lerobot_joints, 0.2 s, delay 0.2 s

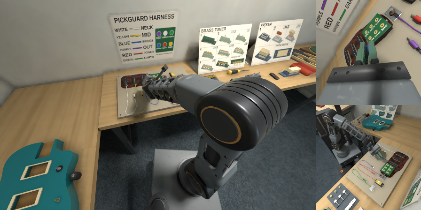R joints -35 7 121 -107 28 -26, 523 226 81, 90 9 -44, -14 -88 -46, 8. Torso joints 353. Base. Camera 14 170 493, 61 3 -79, 4 -100 0
{"j1.pos": -35.4, "j2.pos": 7.0, "j3.pos": 121.2, "j4.pos": -107.4, "j5.pos": 27.9, "j6.pos": -25.5, "grip.pos": 9, "t1.pos": 352.5, "forward.pos": 0.0, "left.pos": 0.0, "turn_left.pos": 0.0}

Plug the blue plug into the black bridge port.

{"j1.pos": -36.0, "j2.pos": 9.8, "j3.pos": 110.9, "j4.pos": -73.6, "j5.pos": 32.4, "j6.pos": -18.8, "grip.pos": 0, "t1.pos": 352.5, "forward.pos": 0.1, "left.pos": 0.0, "turn_left.pos": 0.0}
